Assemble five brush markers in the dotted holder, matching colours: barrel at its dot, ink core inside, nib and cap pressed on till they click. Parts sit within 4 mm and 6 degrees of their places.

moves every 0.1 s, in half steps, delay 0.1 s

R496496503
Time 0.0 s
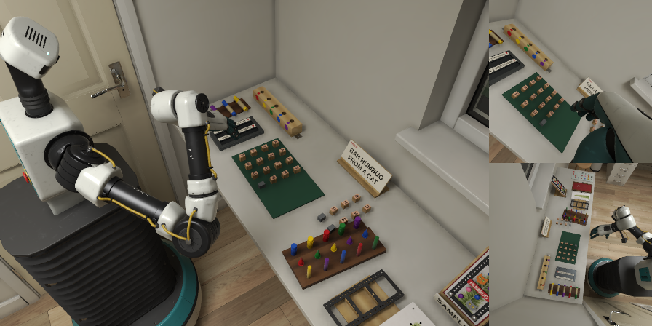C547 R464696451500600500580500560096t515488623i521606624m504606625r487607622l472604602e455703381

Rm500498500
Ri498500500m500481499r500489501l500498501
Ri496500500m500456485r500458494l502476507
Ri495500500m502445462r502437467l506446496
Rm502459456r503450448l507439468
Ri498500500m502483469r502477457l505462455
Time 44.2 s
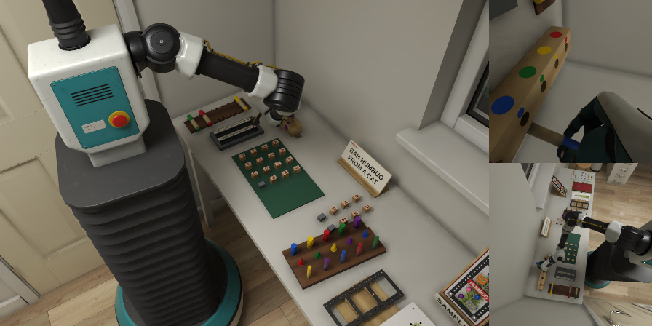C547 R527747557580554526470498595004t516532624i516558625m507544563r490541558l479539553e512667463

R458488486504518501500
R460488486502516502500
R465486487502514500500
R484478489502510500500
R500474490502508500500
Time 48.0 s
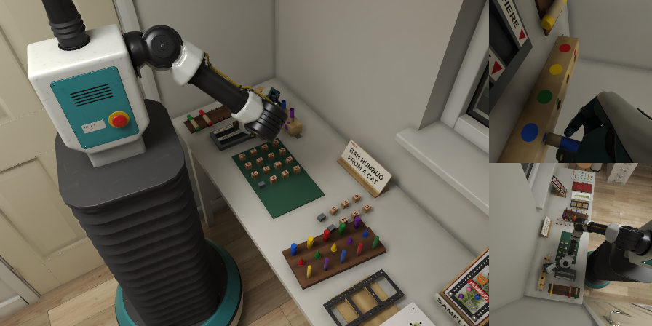C547 R517753552582556514484498599016t515524624i515566626m507544564r490541559l479539554e500684456

R412484497489478504500t500498500i500504500m500499507r500500502l500500503
R406492500483464507500m500500506r500500502l500500503
R411498502480452510500m500500505r500500502l501500502
R421502502478444511500r500500502l501500502
R427504502476444511500m500500501r500500502
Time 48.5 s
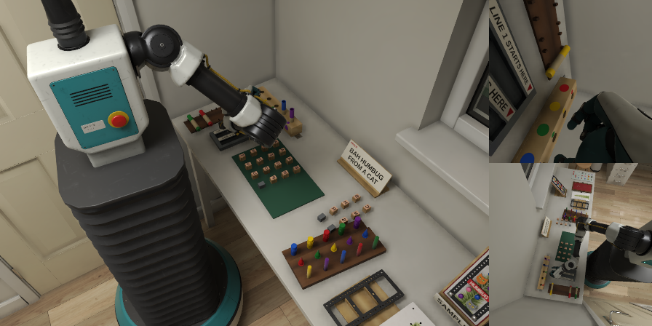C547 R496751552572563528457509590023t515520624i515573626m507543573r490541563l478539558e501682452

R434504505478450511500r500500502
R440502506480456510500r500500502
R448502504484462509500
R454502503485464507500
R458502502487468507500
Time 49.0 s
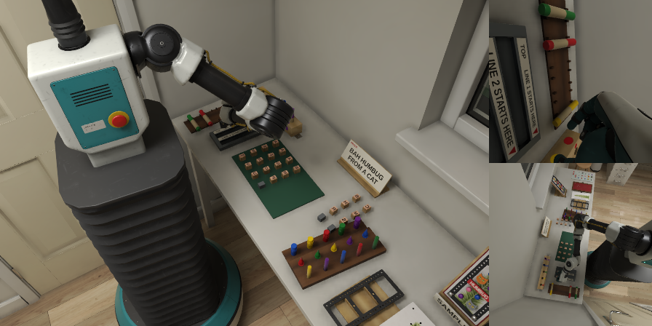C547 R481753554552575542424517563023t515520624i515573626m507543574r490541565l479539559e505678455

R460500504487470505500
R462500504487472505500
R462500506487472507500
R462502504485472507500
R462502504487472505500
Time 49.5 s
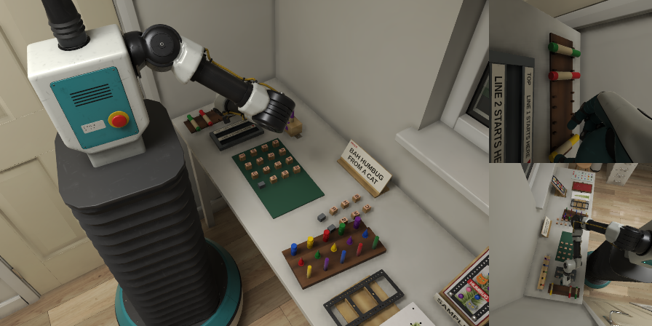C547 R470754555535583544409519537023t515520624i515573626m507543574r490541565l479539559e506677460

R460502504487470505500
R460502504485470507500
R458502504485468507500
R456502505485466507500
R450502504483464507500
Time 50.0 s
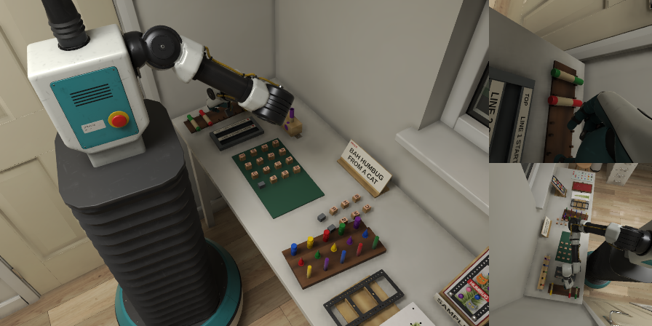C547 R460755555520588542402517511023t515520624i515573626m507543574r490541565l479539559e505680468

R446502505481460508500
R444502507481458508500
R442502508482458510500
R440504508482460510500
R436506507481460508500
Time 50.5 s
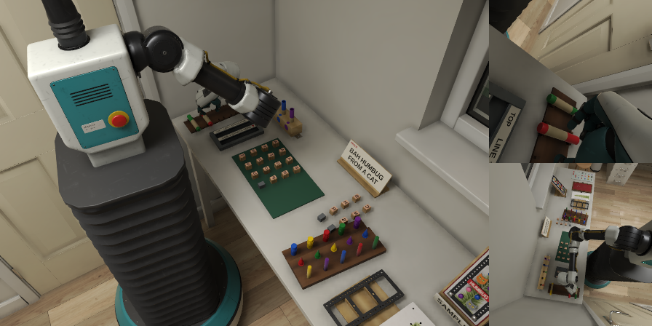C547 R446757556500595532404509475023t515520624i515573626m507543574r490541565l479539559e492692479

R428508508485466507500
R424512507487472505500
R438516504492482502500
R460518502496492501500
R484512499
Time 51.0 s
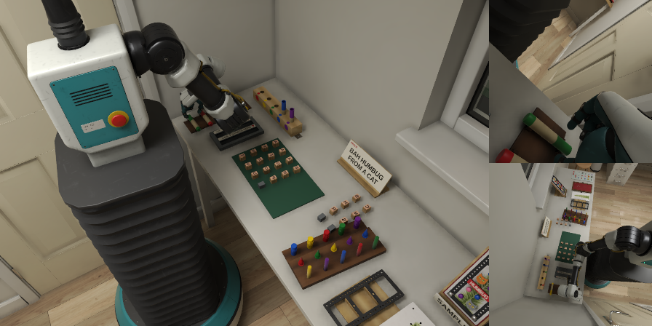C547 R429761558489597520413500451023t515520624i515573626m507543574r490541565l479539559e470704487

hold
hold
hold
hold
hold
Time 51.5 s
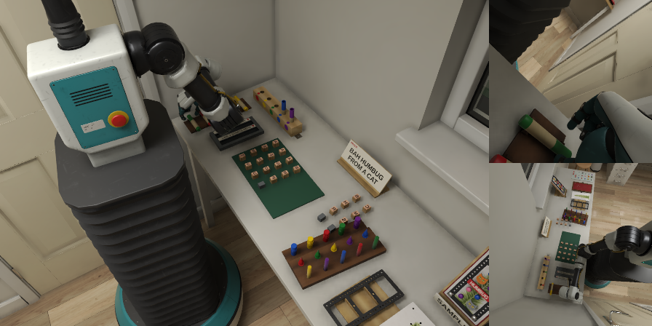C547 R428762558489597520413500451023t515520624i515573626m507543574r490541565l479539559e469704487

hold
R500498498
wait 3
R500508500t500505500i500494500
R502520502
R500526500i500494500
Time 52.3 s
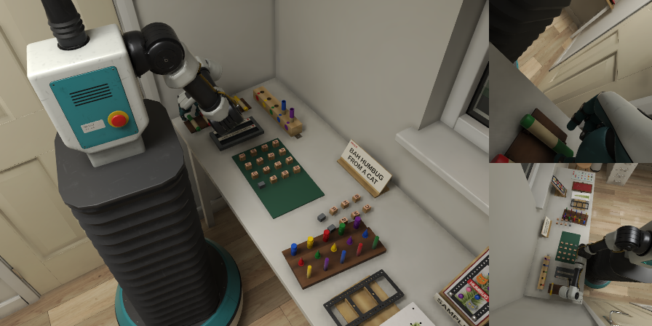C547 R429765558489597520413500451016t515524624i515568626m507543574r490541565l479539559e469704487

R498524500t500504500i500494500
R498514498i500494500
Rt499504500i500494500
Rt500504500i501494500
R498498500t500504500i501494500
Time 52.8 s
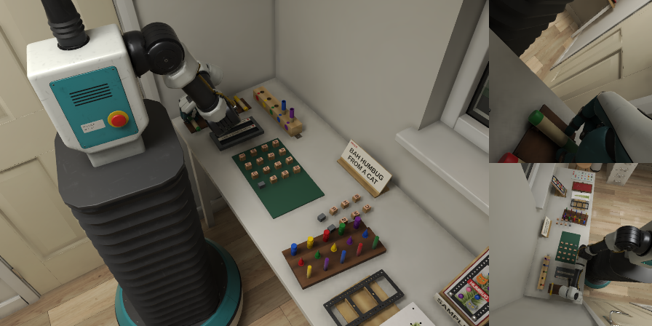C547 R428768558489597520413500451008t515529624i516561626m507543574r490541565l479539559e467705487

Rt500504500i501494500
Rt499500500i500497499
R500498498t500505499i501493498
Rt501510497i502489496m500500497r500500497l500500498
Rt501514496i502486495l501500497
Ri502487495m500500497r500500497
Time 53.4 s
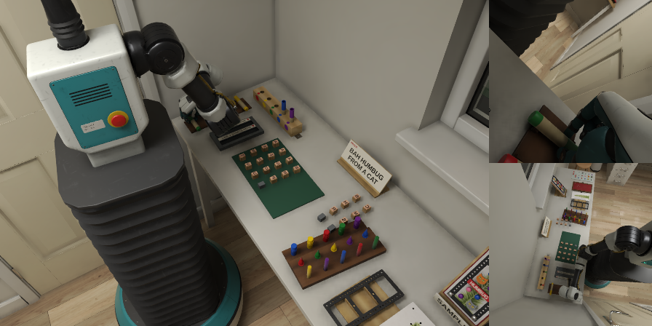C547 R428768558489597520413500451005t515531624i516558626m507543572r490541564l479539558e467705487

Rt501513496i502486495m500500497r500500497l501501497
Rl501499498
hold
hold
Rl501499499
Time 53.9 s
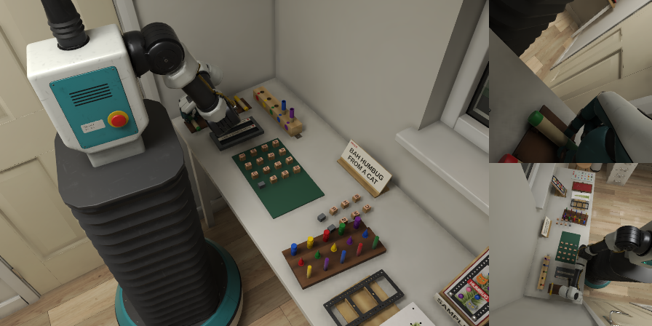C547 R428768558489597520413500451004t515531624i516557626m507543569r490540561l479539555e467705487

hold
hold
hold
hold
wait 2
R498480500
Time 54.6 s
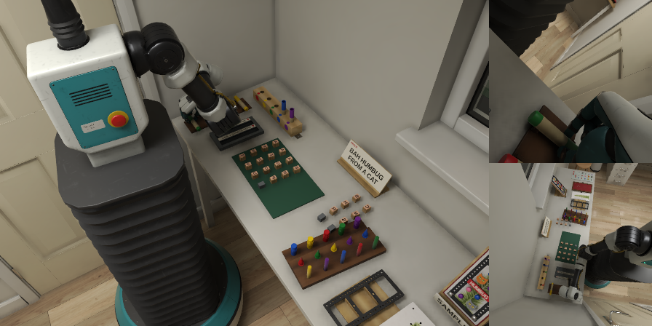C547 R428768558489597520413500451004t515531624i516557626m507543569r490540560l480538554e467705487

R502462502
R523450512502504500500
R547450521504510499500
R574458532509520496500
R589468537517532493500
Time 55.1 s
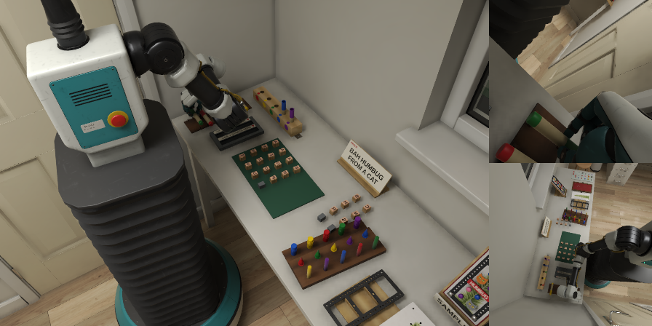C547 R438758562492597523409503458004t515531624i516557626m507543569r490540560l480538554e479699488

R589478537521540492500
R582482532523542493500
R577484527523544493500
R577484525523544491500
R577486525523544491500
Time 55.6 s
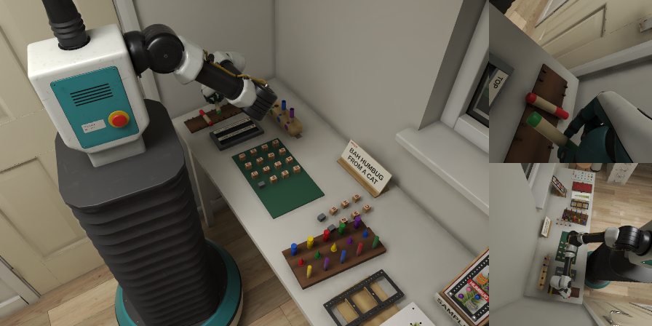C547 R458754570508592539401513491004t515531624i516557626m507543569r490540560l480538554e500684482

R576486523523542491500
R569486519521538492500
R562486516519536492500
R555488511517532494500
R553490508515530495500
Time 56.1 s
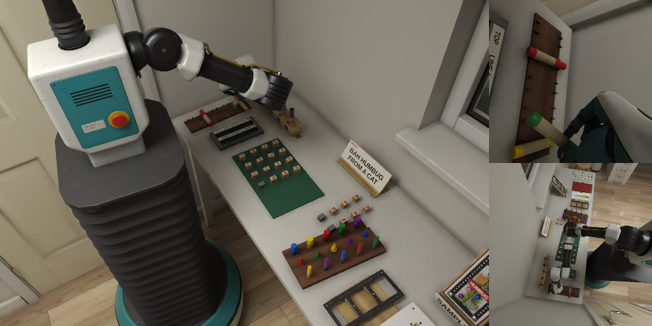C547 R479750576531582548406518530004t515531624i516557626m507543569r490540560l480538554e507675477

R548492507515528495500
R544490505513526493500
R542492504513522493500
R540492504511522496500
R537492503511522496500
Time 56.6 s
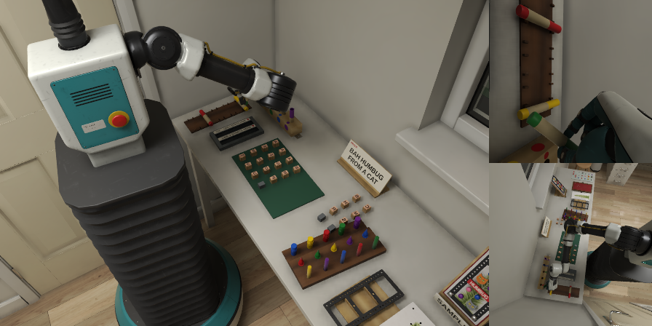C547 R491748578545575549416517552004t515531624i516557626m507543569r490540560l480538554e508674473

R535490501511520496500
R535492499509520496500
R535492499509518496500
R533492500509518496500
R532492498509518496500
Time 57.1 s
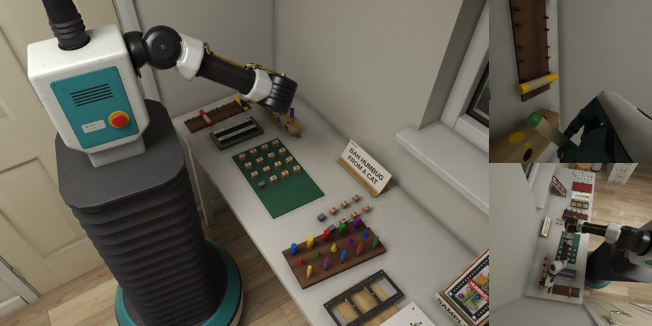C547 R500747577555570547426514565004t515531624i516557626m507543569r490540560l480538554e509673471

R534492497511520496500
R538492496511522496500
R548490494513526495500
R558488494515532495500
R578490492519536492500
